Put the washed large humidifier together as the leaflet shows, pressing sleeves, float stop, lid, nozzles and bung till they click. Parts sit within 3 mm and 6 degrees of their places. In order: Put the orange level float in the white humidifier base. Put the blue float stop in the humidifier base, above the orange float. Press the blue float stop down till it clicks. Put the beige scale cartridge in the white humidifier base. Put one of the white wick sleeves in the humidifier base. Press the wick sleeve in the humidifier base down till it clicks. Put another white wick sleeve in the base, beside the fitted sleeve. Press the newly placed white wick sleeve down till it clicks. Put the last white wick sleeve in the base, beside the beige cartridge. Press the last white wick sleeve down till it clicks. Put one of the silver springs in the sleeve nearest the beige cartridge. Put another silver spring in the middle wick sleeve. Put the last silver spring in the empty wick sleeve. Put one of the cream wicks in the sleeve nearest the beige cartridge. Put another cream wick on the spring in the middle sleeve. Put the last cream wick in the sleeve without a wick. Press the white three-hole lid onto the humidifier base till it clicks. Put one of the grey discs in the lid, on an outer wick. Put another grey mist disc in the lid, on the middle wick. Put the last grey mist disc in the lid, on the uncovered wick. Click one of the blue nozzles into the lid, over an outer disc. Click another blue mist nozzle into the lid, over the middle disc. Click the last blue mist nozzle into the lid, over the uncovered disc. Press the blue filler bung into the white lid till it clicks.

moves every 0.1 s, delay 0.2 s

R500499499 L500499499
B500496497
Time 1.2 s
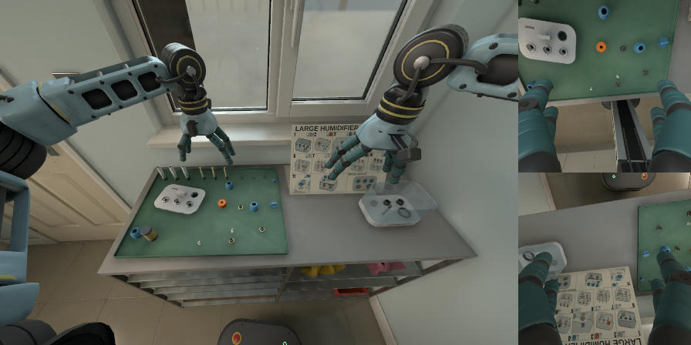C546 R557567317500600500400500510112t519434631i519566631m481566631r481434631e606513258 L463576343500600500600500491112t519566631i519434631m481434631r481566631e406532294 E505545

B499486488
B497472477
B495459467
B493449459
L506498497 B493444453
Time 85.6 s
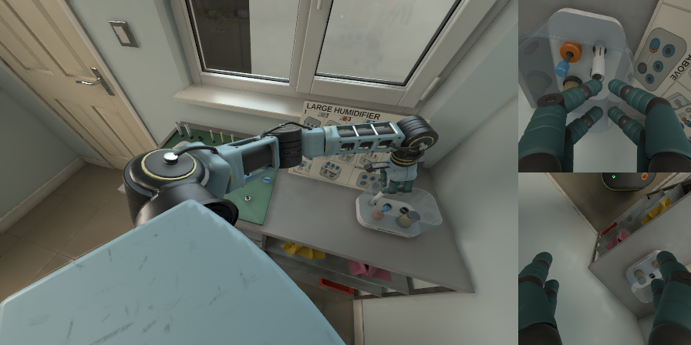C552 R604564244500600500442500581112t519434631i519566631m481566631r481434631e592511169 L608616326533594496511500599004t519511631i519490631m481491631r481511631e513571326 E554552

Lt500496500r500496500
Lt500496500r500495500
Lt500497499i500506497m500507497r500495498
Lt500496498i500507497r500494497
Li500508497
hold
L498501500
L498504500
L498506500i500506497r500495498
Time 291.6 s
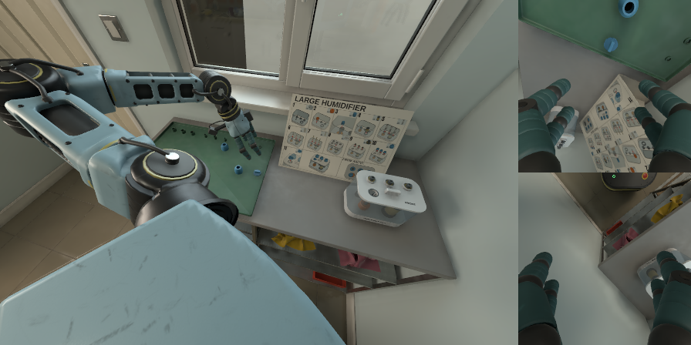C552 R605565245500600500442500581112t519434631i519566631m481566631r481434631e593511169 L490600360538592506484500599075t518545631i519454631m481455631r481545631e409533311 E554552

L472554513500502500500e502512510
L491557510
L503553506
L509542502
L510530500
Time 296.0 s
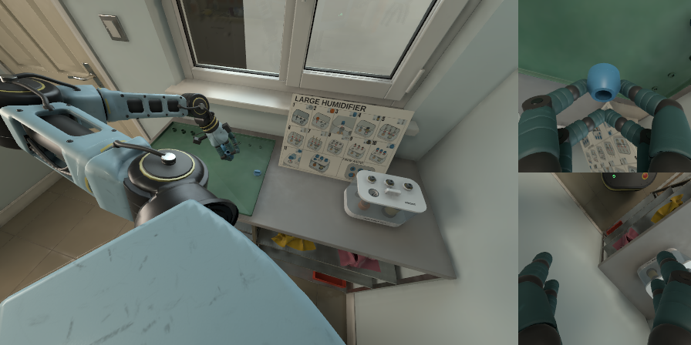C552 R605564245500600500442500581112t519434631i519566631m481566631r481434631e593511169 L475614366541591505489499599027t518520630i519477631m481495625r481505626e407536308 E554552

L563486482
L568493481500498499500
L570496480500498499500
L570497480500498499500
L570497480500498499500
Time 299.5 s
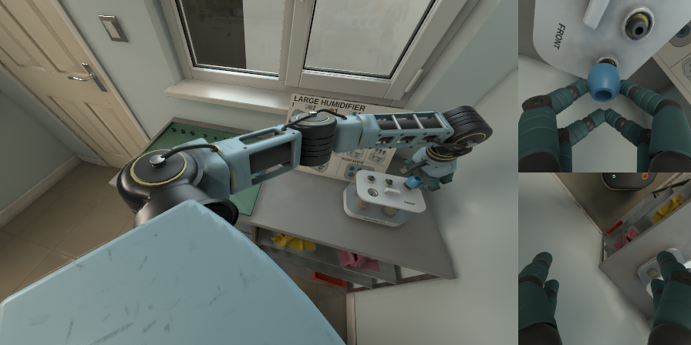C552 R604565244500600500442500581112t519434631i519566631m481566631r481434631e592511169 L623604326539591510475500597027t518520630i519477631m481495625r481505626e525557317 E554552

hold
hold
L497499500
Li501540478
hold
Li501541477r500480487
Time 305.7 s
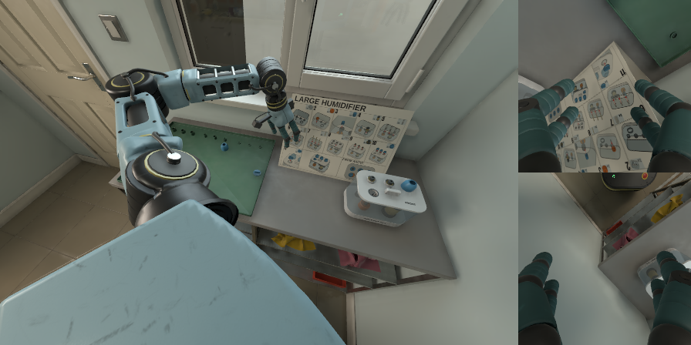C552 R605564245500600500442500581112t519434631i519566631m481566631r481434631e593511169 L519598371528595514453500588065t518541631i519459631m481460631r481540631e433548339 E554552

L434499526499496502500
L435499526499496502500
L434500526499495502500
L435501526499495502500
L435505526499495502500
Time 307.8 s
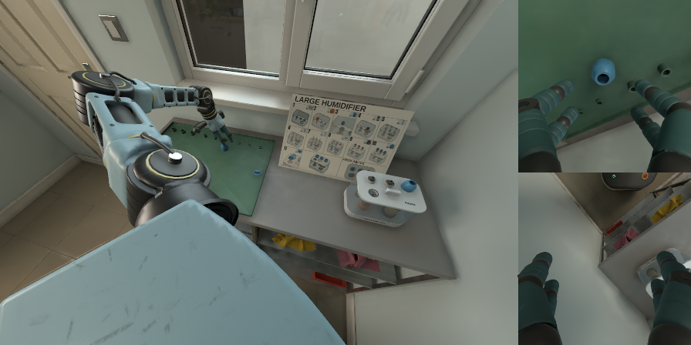C552 R605565245500600500442500581112t519434631i519566631m481566631r481434631e593511169 L458630403520597514441500581065t518541631i519459631m481460631r481540631e422544330 E554552

L501499498
L502499497
L502499497
hold
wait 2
L503508501t500494500i500506500m500506500r500494500
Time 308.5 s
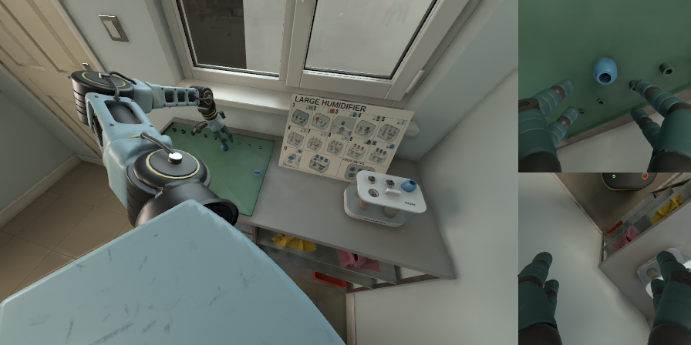C552 R605565245500600500442500581112t519434631i519566631m481566631r481434631e593511169 L459630403520597514441500581065t518541631i519459631m481460631r481540631e422544330 E554552

L506517504t500488500i500512500m500512500r500488500
L507525505t500488500i500512500m500512500r500488500
L506527504t500488500i500512500m500512500r500488500
L503524502t500495500i500508500
L502517500t500496499i500506499m500506499r500494499
L500510498t500495500i500504500m500504500r500496500
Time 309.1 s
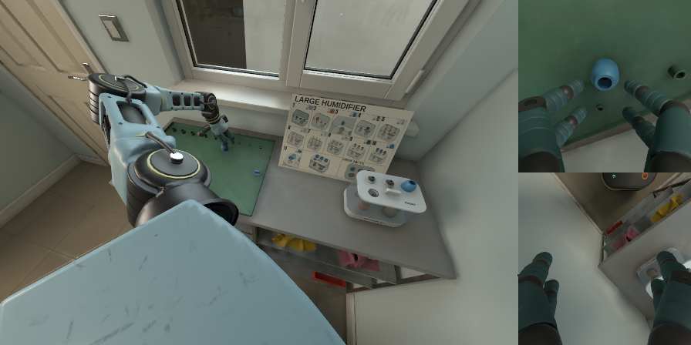C552 R605565245500600500442500581112t519434631i519566631m481566631r481434631e593511169 L461637405520597514441500581040t518528631i519471631m481472631r481529631e426547334 E554552

Lt500497499i500503499m500503499r500497499
Lt500494498i500508498m500507498r500493498
L500501499i500509498
Li500509498m500506499r500494499
Lt500495499
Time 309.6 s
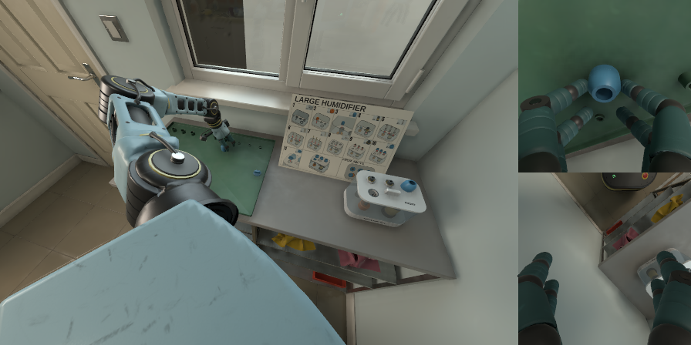C552 R605565245500600500442500581112t519434631i519566631m481566631r481434631e593511169 L461641405520597514441500581031t518523631i519476631m481479630r481521630e428549335 E554552

hold
L500500499500500500500
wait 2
L500490499t500489497i500518494m500509496r500491496
L499478499500500500500t500481493i500530487m500520490r500479490
L497463497t500476490i500537481m500526485r500474485
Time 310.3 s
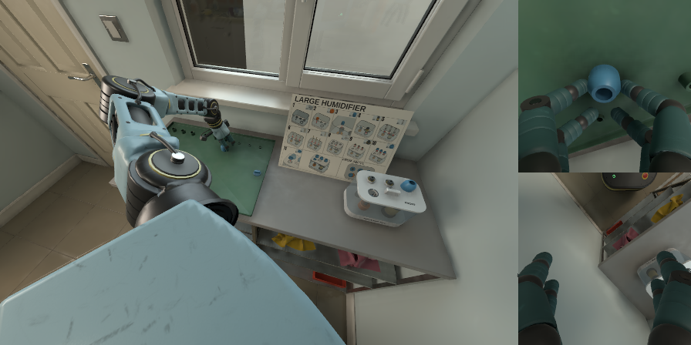C552 R605565245500600500442500581112t519434631i519566631m481566631r481434631e593511169 L461642405519597514441500581030t518523630i519476631m481485629r481515629e428549335 E554552

L493452494t500476490i500537481m500519489r500481489e481489485
L490442491t500475489i500538480m500518489r500482489e478485479
L490435489t500475490e477486476
L496433485
L507436481
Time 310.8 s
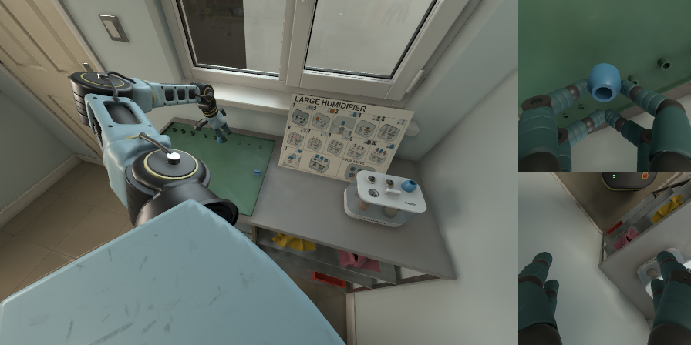C552 R605565245500600500442500581112t519434631i519566631m481566631r481434631e593511169 L459625403519597514441500581028t518521630i519477630m481495625r481505625e422544330 E554552

L525448476499499500500
L542462472499497500500
L555477470499496500500
L562488470499496499500
L565495470499496499500
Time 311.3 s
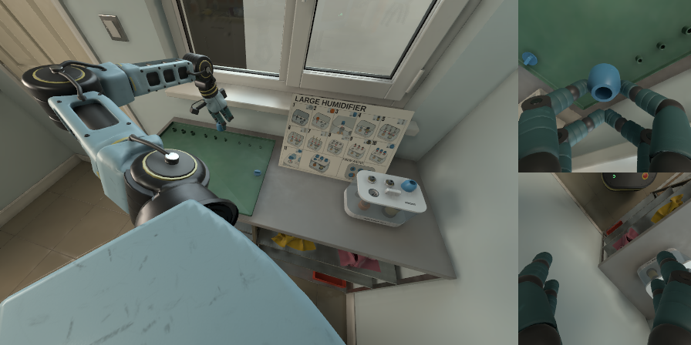C552 R605564245500600500442500581112t519434631i519566631m481566631r481434631e593511169 L467603395519597515439500579027t518521630i519477630m481495625r481505625e416539323 E554552

L566498470500497499500
L566498469500497499500
L566498469500496499500
L566497469500496499500
L566497470500496499500
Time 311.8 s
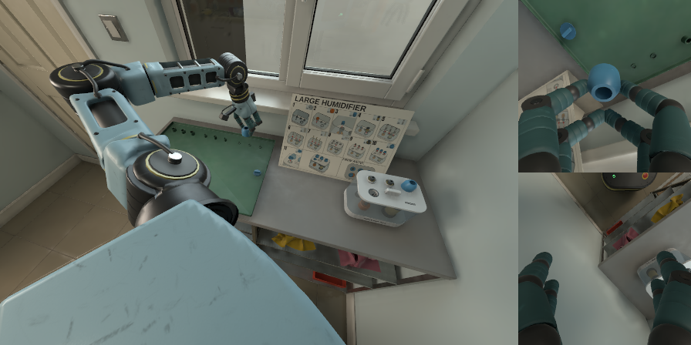C552 R605564245500600500442500581112t519434631i519566631m481566631r481434631e593511169 L494601383518597516435500576027t518521630i519477630m481495625r481505625e421540329 E554552

L566498470500496500500
L566498470500496500500
L566498470500496499500e552524525
L566497470500496499500e556521521
L565497470500497499500e560518517
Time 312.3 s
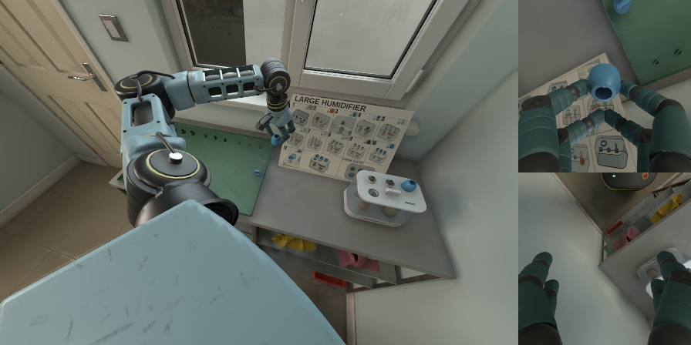C552 R605564245500600500442500581112t519434631i519566631m481566631r481434631e593511169 L521600371516597516430500572027t518521630i519477630m481495625r481505625e436549340 E554552

L565498470500497500500e564516513
L565498470501496499500
L565498470501496499500
L565497470501496499500
L565498470500496499500
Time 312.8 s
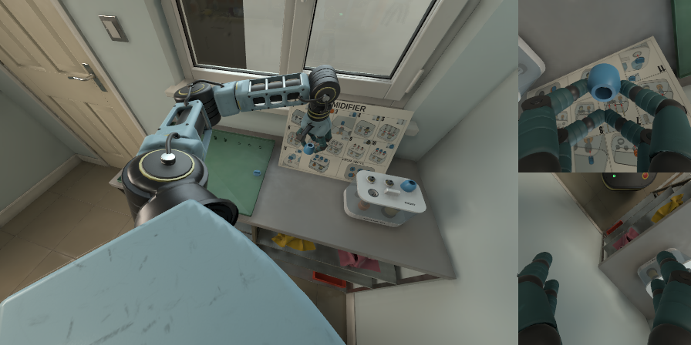C552 R604565245500600500442500581112t519434631i519566631m481566631r481434631e593511169 L548600359516597517426500568027t518521630i519477630m481495625r481505625e461557347 E554552

L565498470500496499500
L565498470500496499500
L565498470501496499500
L565497470501496499500
L564498470501496499500
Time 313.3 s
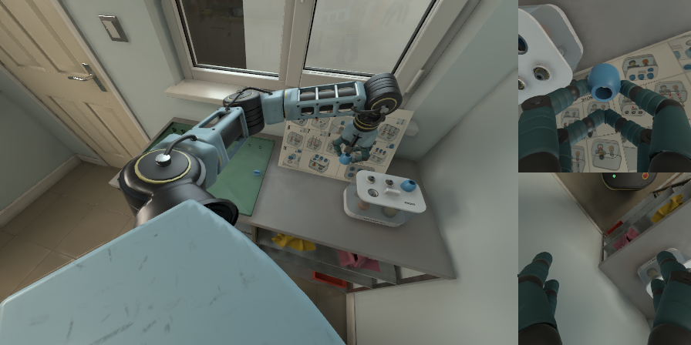C552 R604565244500600500442500581112t519434631i519566631m481566631r481434631e592511169 L576599347515597518422500563027t518521630i519477630m481495625r481505625e490560344 E554552

L563499471501497499500
L557504474501497499500
L548510478
L532515485
L517516492i499539479
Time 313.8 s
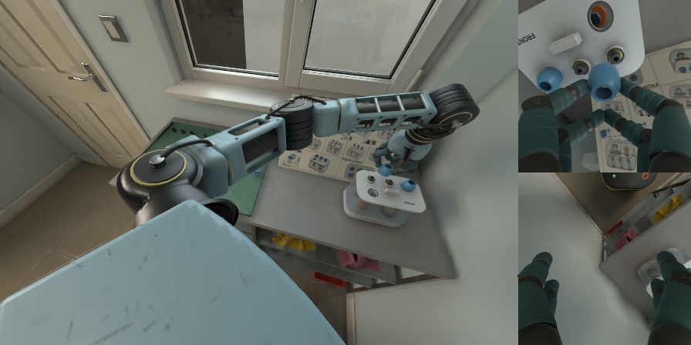C552 R604565244500600500442500581112t519434631i519566631m481566631r481434631e592511169 L602600335513597519419499559027t518521630i519477630m481495625r481505625e516556327 E554552

L506512498
hold
L499502501500500499500
L498501501
hold
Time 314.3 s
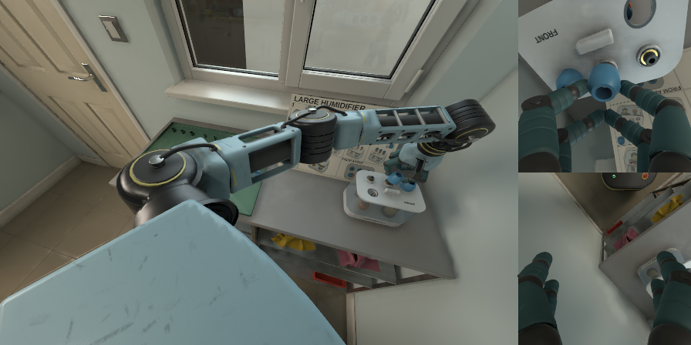C552 R604565244500600500442500581112t519434631i519566631m481566631r481434631e592511169 L609604332514597519419500558027t518521630i519477630m481495625r481505625e524556317 E554552

hold
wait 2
L496499501
hold
hold
L497500500
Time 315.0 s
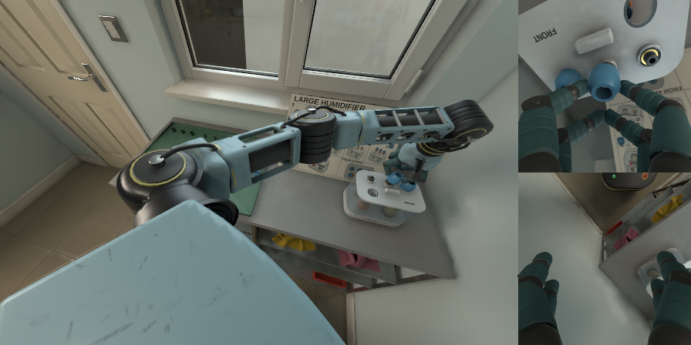C552 R604565244500600500442500581112t519434631i519566631m481566631r481434631e592511169 L609605333514597519419500558027t518521630i519477630m481495625r481505625e524556318 E554552

hold
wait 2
Lt501474489i499541476m500520487r500480487
L498502500t501473488i499543474m500522485r500478485
L498504501i499543474
L498506501i499543474
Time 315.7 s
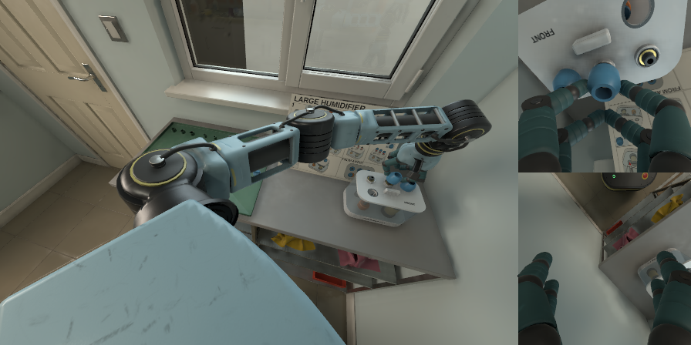C552 R604565244500600500442500581112t519434631i519566631m481566631r481434631e592511169 L608605333514597519419500558027t518521630i519477630m481495625r481505625e524556318 E554552

L498506501
L498507500
L498507500
L498507500
L498506500
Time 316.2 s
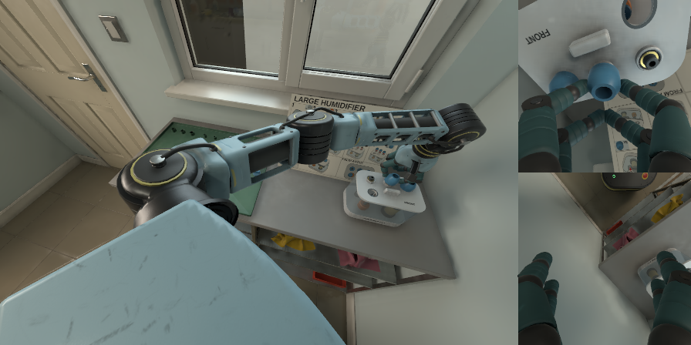C552 R604565244500600500442500581112t519434631i519566631m481566631r481434631e592511169 L608607333514597519419500558027t519521630i519477630m481495625r481505625e524557318 E554552

L498506500
L498507500
L498508500
L498508500
L498508499
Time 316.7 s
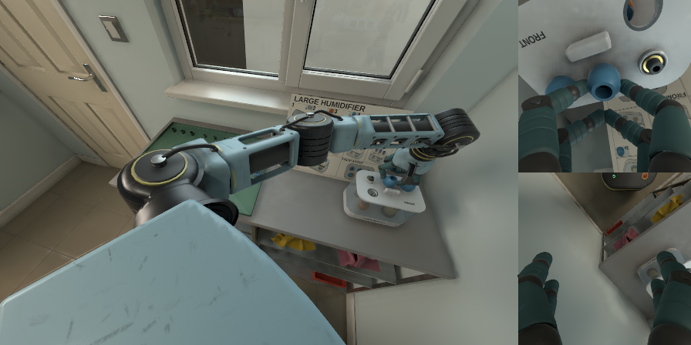C552 R604565244500600500442500581112t519434631i519566631m481566631r481434631e592511169 L608610333514597519419500558027t519521630i519477630m481495625r481505625e524558318 E554552

L498510499
L498512500
L497514500t499471487i500542476
L497516500
L499500500500500500500
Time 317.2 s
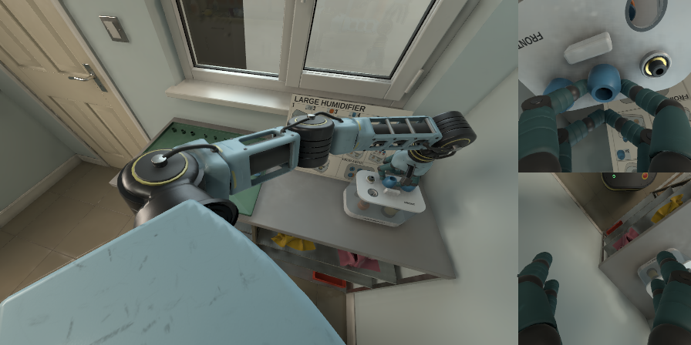C552 R604565245500600500442500581112t519434631i519566631m481566631r481434631e593511169 L609611334514597519419500558027t519521630i519477630m481495625r481505625e525559318 E554552

hold
hold
hold
hold
hold
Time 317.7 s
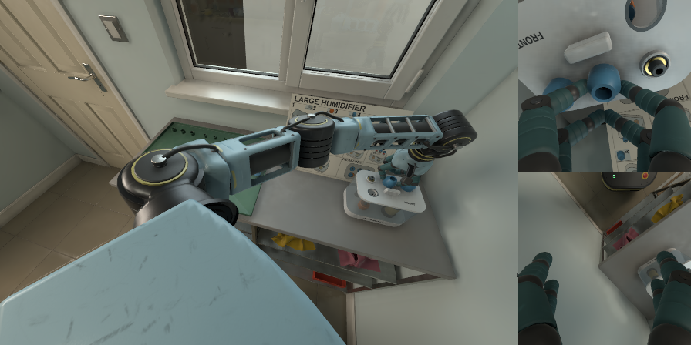C552 R604565245500600500442500581112t519434631i519566631m481566631r481434631e593511169 L609611333514597518419501558027t518521630i519477630m481495625r481505625e524558317 E554552

L498500499t500479492i500532486m500516491r500484490
L498499499t500494498i500510497m500505497r500495497
L498498499t500501500i500499500m500499500r500501500
Lt500503500i500497500m500497500r500503500
L498497500t500505500i500495500m500494501r500506501
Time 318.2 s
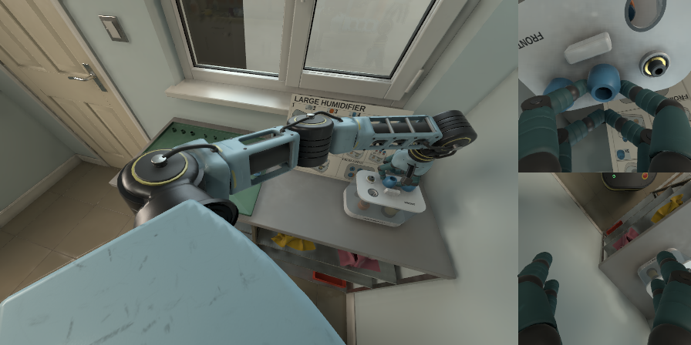C552 R604565245500600500442500581112t519434631i519566631m481566631r481434631e592511169 L609611333514597519419501558028t518521630i519477631m481495625r481506625e524559318 E554552

L498495500t500519501i500481500m500474505r500526505
L497486500t500519501i500483500m500471505r500529505
L496475500t500511500i500490500m500475503r500525503
L489467501500502500500i500491500m500486501r500514501
L478466503500504500500m500493500
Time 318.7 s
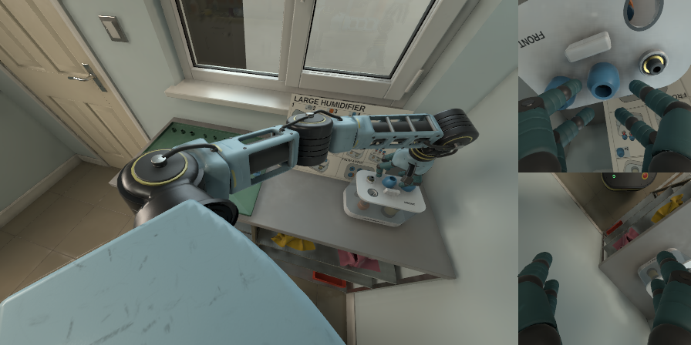C552 R604565244500600500442500581112t519434631i519566631m481566631r481434631e592511169 L608610333514597519419500558056t518538631i519466631m481475630r481526630e524558318 E554552

L460476506499509501500t501500500i500499500r500504500
L445487509499514501500m500498500r500502500
L434495512499517501500
L430499512498519502500
L428500511498519502500
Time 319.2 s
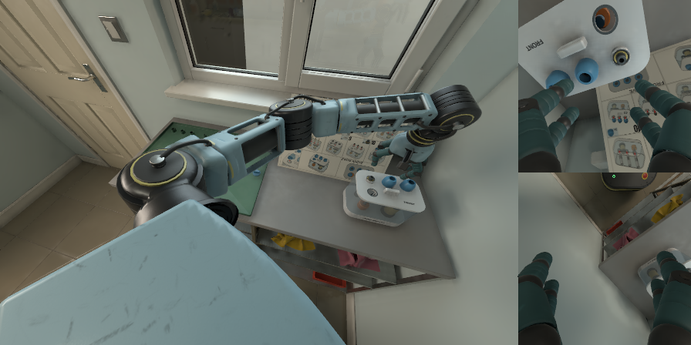C552 R604565244499600500442500581112t519434631i519566631m481566631r481434631e592511169 L598598335516597518424500565066t519541631i519458631m481461631r481540631e513557330 E554552

L429501510498520503500
L429500510499520503500
L429501510499520503500
L429500510499519503500
L429500510498519503500
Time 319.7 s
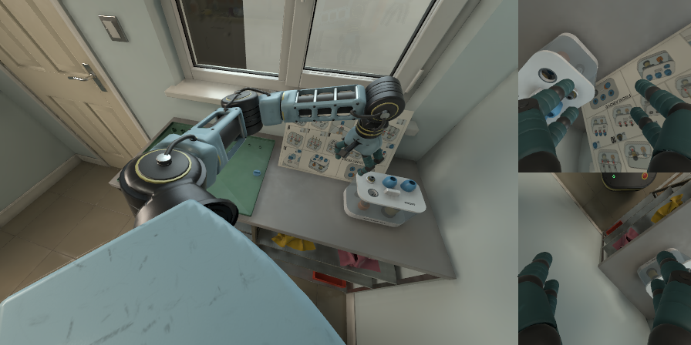C552 R604565244499600500442500581112t519434631i519566631m481566631r481434631e592511169 L570598339519597512445500583066t519541631i519459631m481460631r481540631e485560345 E554552

L429500510499519503500
L429500510499520503500
L429500510499520502500
L429500509499520502500
L429500509499519502500
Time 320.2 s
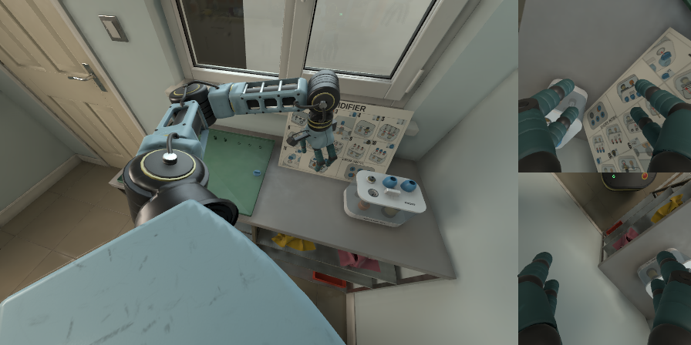C552 R604565245499600500442500581112t519434631i519566631m481566631r481434631e593511169 L541598344519598506470500595066t519541631i519459631m481460631r481540631e455557347 E554552

L429500509499519503500
L429499509499519503500
L429500509500520503500
L429499509500520502500e456472453
L428500509500519502500e461478451
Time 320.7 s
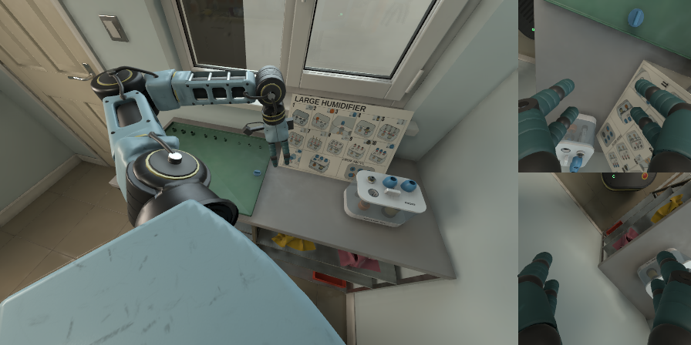C552 R605565245500600500442500581112t519434631i519566631m481566631r481434631e593511169 L513599348518598500497500600066t519541631i519459631m481460631r481540631e427544335 E554552

L429499509500519502500
L429500509500519502500
L429500509500519502500
L429499509500519502500
L428499509500519502500e485496463
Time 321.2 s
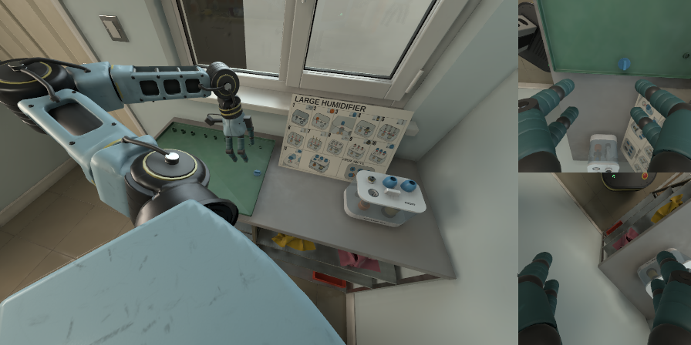C552 R605565245500600500442500581112t519434631i519566631m481566631r481434631e593511169 L484599353516599496525500597066t519541631i519459631m481460631r481540631e411534314 E554552

L428499509501519502500e488500467
L428500509501519502500e491501472
L428500509501519502500e493501476
L428500509501519502500e495502481
L428500509501519503500e496503485
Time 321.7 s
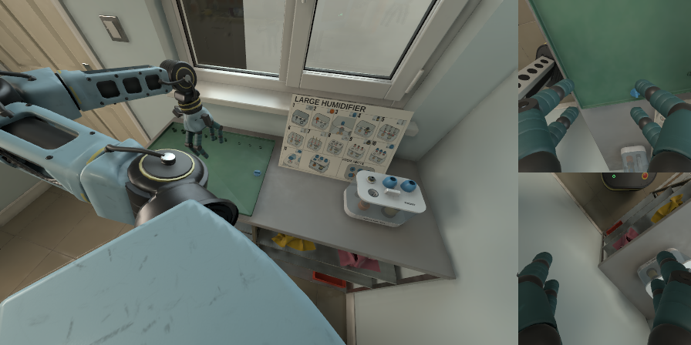C552 R605565245500600500442500581112t519434631i519566631m481566631r481434631e593511169 L454599357513599493551500586066t519541631i519459631m481460631r481540631e404532299 E554552

L428500509501519503500
L428499509501519502500
L428499509501519502500
L428500509502519502500
L429500509502519502500
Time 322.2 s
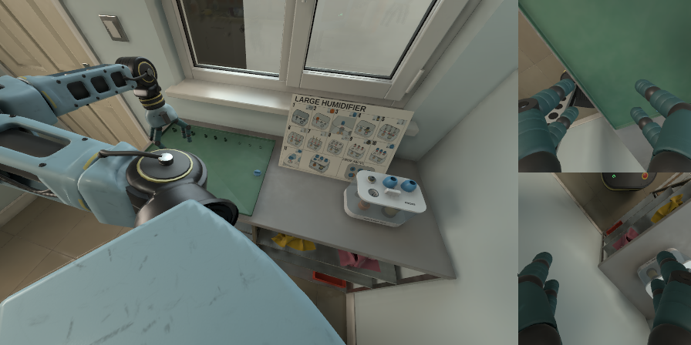C552 R605565245500600500442500581112t519434631i519566631m481566631r481434631e593511169 L425599361509599491572500569066t519541631i519459631m481460631r481540631e402533292 E554552

L429501509502519502500e500509511
L429504509502519502500e501511516
L430510509502519502500e502515521
L433520508502518503500
L438530507501516503500
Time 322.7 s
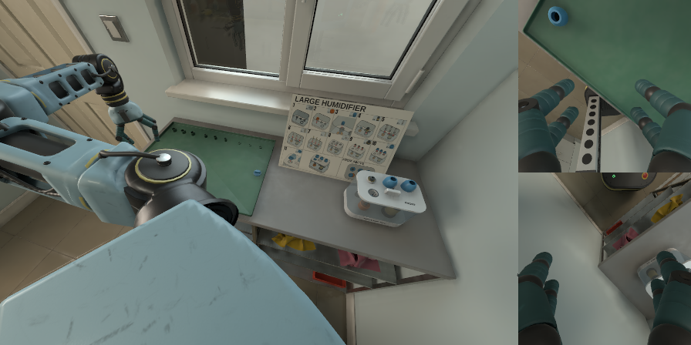C552 R605565245500600500442500581112t519434631i519566631m481566631r481434631e593511169 L395600365506599491588499547066t519541631i519459631m481460631r481540631e402536295 E554552

L448542504501511503500
L459551502
L473553500
L484550499
L493540498
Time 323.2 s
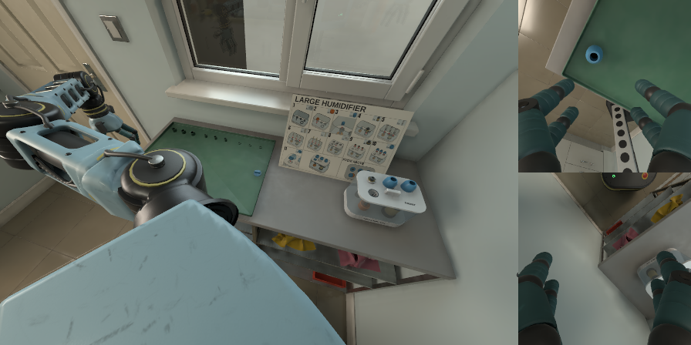C552 R605565245500600500442500581112t519434631i519566631m481566631r481434631e594511169 L371613368504600491596499529066t519541631i519459631m481460631r481540631e405546306 E554552

L497530498
L499517498
hold
hold
hold
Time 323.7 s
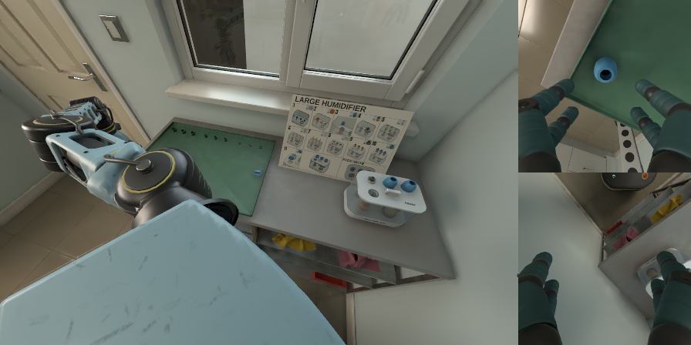C552 R605565245500600500442500581112t519434631i519566631m481566631r481434631e594511169 L367630368502600491596500528066t519541631i519459631m481460631r481540631e408555311 E554552

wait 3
L502499498
hold
hold
L501499498
hold
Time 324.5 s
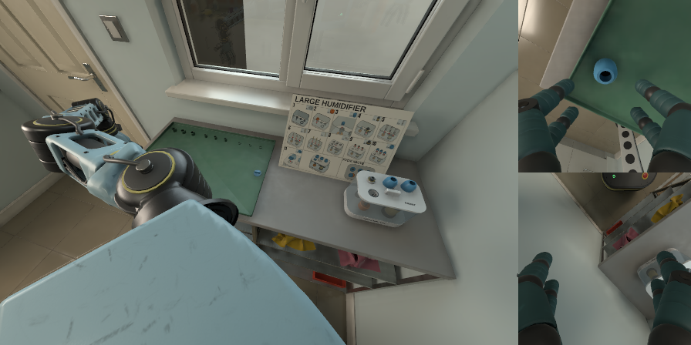C552 R605565245500600500442500581112t519434631i519566631m481566631r481434631e594511169 L368630368502600492596501528066t519541631i519459631m481460631r481540631e407554311 E554552

hold
hold
L501508498t500491500i500509500m500509500r500491500
L501518497500500499500t500487500i500512500m500512500r500488500
L501526497t500488500i500512500m500512500r500488500
L501528497t500488500i500512500m500512500r500488500
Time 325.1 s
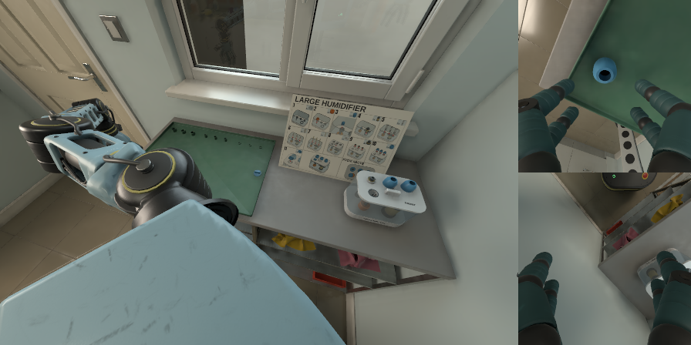C552 R605565245500600500442500581112t519434631i519566631m481566631r481434631e594511169 L368631367502600491596501528062t519539631i519460631m481461631r481539631e407554311 E554552

L500524498t500499500i500502500m500501500r500499500
L500518498t500496499i500507499m500506499r500493499
L500510499t500496500i500505500m500504500r500495500
Lt500496500r500496500
L500501499t500501500i500501500m500499500r500500501
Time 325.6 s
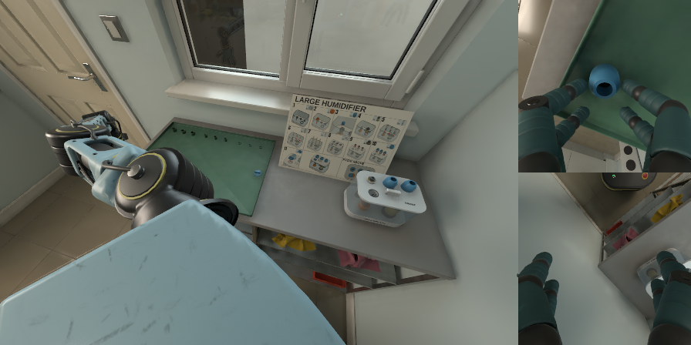C552 R605565245500600500442500581112t519434631i519566631m481566631r481434631e594511169 L368641366503600491596500528036t519526631i519473631m481474631r481526631e410561314 E554552

Lt500499499i500506498m500503499r500496499
Lt500496499i500509498m500506499r500493498
Li500508498m500506499
Lt500495500m500505499r500495499
Lt500495499
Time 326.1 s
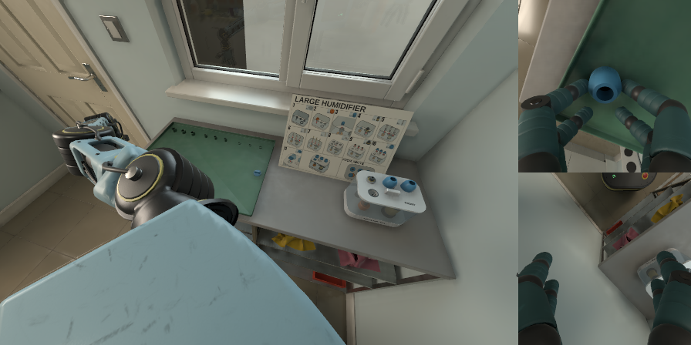C552 R605565245500600500442500581112t519434631i519566631m481566631r481434631e594511169 L368643367503600491596500528031t519524630i519477631m481479630r481519630e411562314 E554552

hold
hold
L500490498t500489497i500517495m500510497r500491497
L500478499t500481493i500529488m500521490r500479490
L500462500t500476490i500536482m500527485r500474485e489479487
L500451501m500519488r500481488
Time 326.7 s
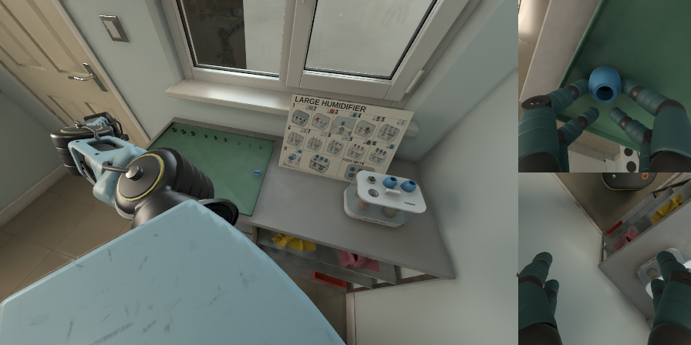C552 R605565245500600500442500581112t519434631i519566631m481566631r481434631e594511169 L368641367503600491596500528029t519523630i519477631m481489628r481511628e410562314 E554552

L500440502t500474489i500538480m500519488r500481488
L501434503
L510433502m500519489
L523437500500498499500
L541450496500492499500
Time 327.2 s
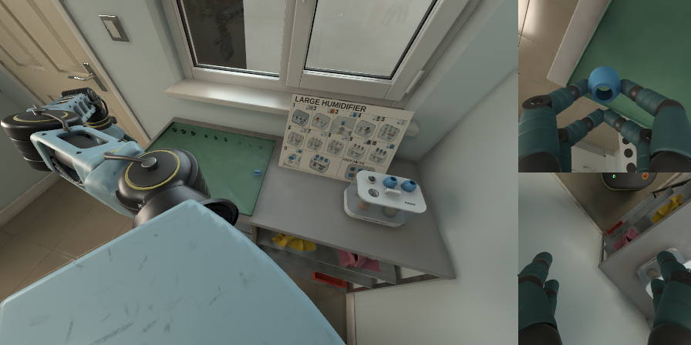C552 R605565245500600500442500581112t519434631i519566631m481566631r481434631e594511169 L368619368502600492596500528027t519521630i519478631m481494625r481505625e406550309 E554552

L556464493500486499500e492476467
L566479490500482499500e493483468
L571489488500480499500e495487472
L572496488500480499500e497489478
L573498488500479499500e498492483
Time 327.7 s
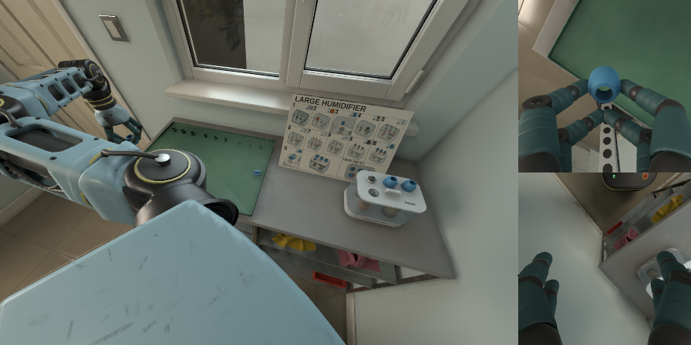C552 R605565245500600500442500581112t519434631i519566631m481566631r481434631e593511169 L387602366503600493591500542027t519521630i519478631m481495626r481505625e403538298 E554552

L573499488500479498500e500491491
L574499488500479498500e501492495
L574499487499479498500e502492501
L574498487499479498500e502494504
L573498488500479498500e503495510
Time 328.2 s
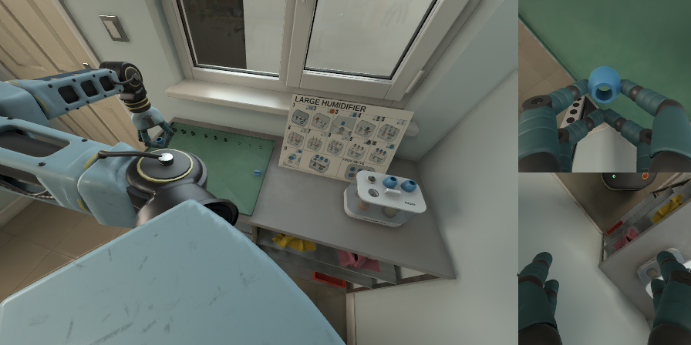C552 R605565245500600500442500581112t519434631i519566631m481566631r481434631e593511169 L417602362505600495574500567027t519521630i519478631m481495626r481505625e402533291 E554552

L573499489500479499500e504496515
L573499489500479499500e506497522
L573499489500479499500e507499527
L573498489500479498500
L573498489500479498500
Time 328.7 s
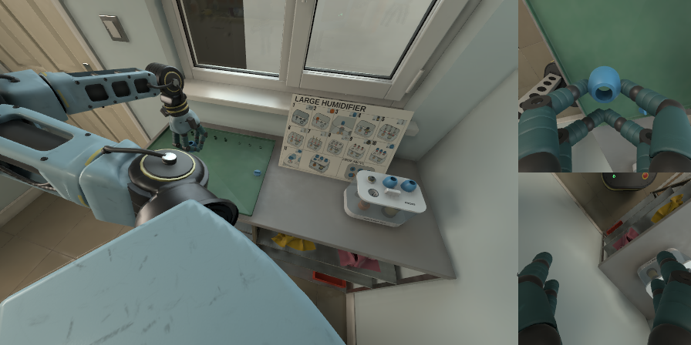C552 R605565245500600500442500581112t519434631i519566631m481566631r481434631e593511169 L447601358506600496552500586027t519521630i519478631m481495626r481505625e404530295 E554552

L573499488500479498500
L573499488500479499500
L574499489500479499500
L574498489500479499500e530524554
L573498489500479498500
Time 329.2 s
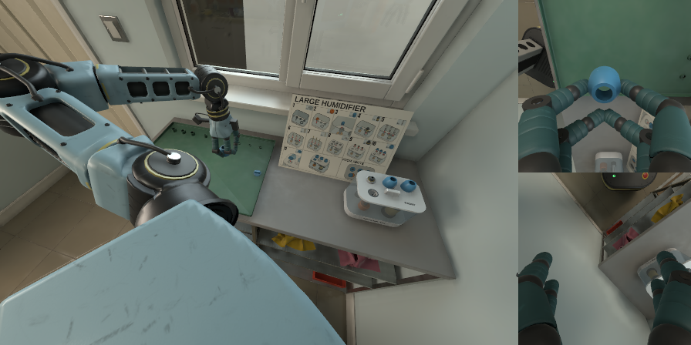C552 R605565245500600500442500581112t519434631i519566631m481566631r481434631e593511169 L477601354507600498524500597027t519521630i519478631m481495626r481505625e409531311 E554552

L573498489500479498500
L572498489500479499500
L572499489500479499500
L572499489501479499500
L571498488501479499500
